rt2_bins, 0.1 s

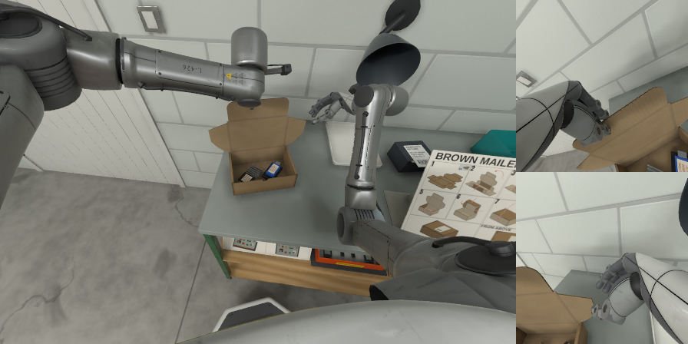R 675 -352 1000, 22 65 -73, 95 -32 0, 30, tips 15 28 134, 26 73 135, 7 74 135, -11 44 72. L 702 -129 1070, 8 0 -100, -99 7 -8, 0, tips 17 -41 134, 27 -54 136, 6 -54 134, -11 -45 61. Base. Head -13 51. Camera 131 -20 1441, 61 -14 -78, -23 -97 0

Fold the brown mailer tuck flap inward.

0 128 128 128 128 128 128 183 128 128 128 128 128 128 128 128 128 128 128 128 123 128 128 128 115 128 255 128 128 128 128 128 128 128 128 128 128 127 128 128 128 128 128 128
